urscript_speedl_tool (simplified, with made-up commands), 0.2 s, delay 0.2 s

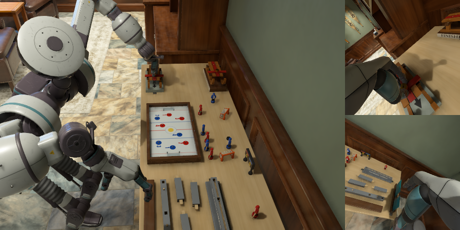R -134 760 561, 0 100 0, 99 0 -16, 119, tips 21 -14 152, 30 130 154, 6 130 155. L -110 1017 1723, -1 100 0, -13 0 -99, 13, tips 23 -39 153, 35 -74 155, 8 -70 153. Base. Camera 1127, 1 63 78, 100 -2 0

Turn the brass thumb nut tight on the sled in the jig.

right: speedl(in_tool([0.000, 0.000, 0.000, 0.00, 0.00, 0.00]), a=5)
right: rq_move(0)
right: set_thumb([0.000, 0.000, 0.000])
right: set_index([0.000, 0.000, 0.000])
right: set_middle([0.000, 0.000, 0.000])
left: speedl(in_tool([0.006, 0.003, -0.001, 0.00, 0.01, -0.82]), a=5)
left: rq_move(254)
left: set_thumb([-0.002, 0.025, 0.005])
left: set_index([0.005, -0.009, 0.000])
left: set_middle([0.001, -0.007, 0.001])
set_base([0.000, 0.000, 0.00])
